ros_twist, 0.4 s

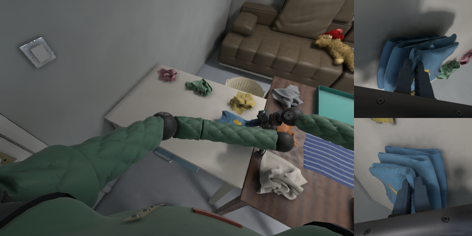R 669 -357 827, 25 63 -74, -42 -62 -67, 7. L 595 -311 827, 54 45 -71, 31 68 66, 7. Base. Head 6 53. Camera 136 -2 1561, 59 6 -81, 10 -100 -1

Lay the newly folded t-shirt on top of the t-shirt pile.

right_twist: {linear: {x: -0.001, y: -0.005, z: 0.000}, angular: {x: 0.00, y: 0.00, z: 0.00}}
right_gripper: {position: 0.006}
left_twist: {linear: {x: 0.001, y: -0.007, z: -0.002}, angular: {x: 0.00, y: 0.00, z: 0.00}}
left_gripper: {position: 0.004}
cmd_vel: {linear: {x: 0.000, y: 0.000}, angular: {z: 0.000}}
head: {pan: 0.00, tilt: 0.00}
